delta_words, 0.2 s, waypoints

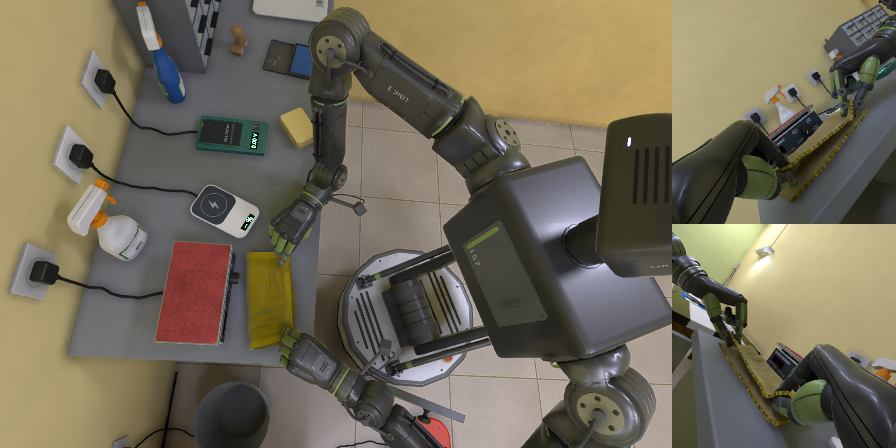R -27 834 212, -35 73 -59, -42 -68 -59, 0, tips 14 38 125, 16 52 126, 6 45 63, -10 43 56, -22 42 51. L -10 832 48, -58 71 39, 60 70 -39, 0, tips 16 -39 125, 17 -54 126, 6 -45 63, -10 -43 56, -22 -42 51. Camera 861, 11 93 34, 99 -11 0

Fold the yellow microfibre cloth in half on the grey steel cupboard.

R up 2t501499498i500504499m500499506r500499504l500499503 L right 1 up 2 near 1t499502498i499498499m500501506r500502506l500501503
